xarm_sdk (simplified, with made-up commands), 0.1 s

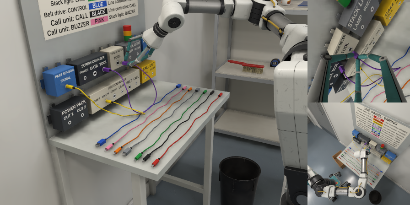R 771 -203 206, 71 7 -70, -69 -7 -72, 13, tips 0 -24 199, 7 1 197, -7 1 197. Base. Camera -56 759 584, 54 -73 -41, -81 -58 -4
arm.set_servo_cartesian([770.9, -203.3, 205.8, -134.2, 0.0, -84.5])
arm.set_gripper_position(64)
arm.move_thumb(0.0, -24.2, 199.4)
arm.move_index(7.4, 0.8, 196.6)
arm.move_middle(-7.3, 0.9, 196.9)
base.move(0.0, 0.0, 0.0)

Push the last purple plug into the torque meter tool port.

arm.set_servo_cartesian([779.1, -202.3, 201.7, -134.1, -0.3, -84.0])
arm.set_gripper_position(48)
arm.move_thumb(0.0, -24.3, 199.4)
arm.move_index(-4.4, -0.2, 192.6)
arm.move_middle(4.6, -0.1, 192.9)
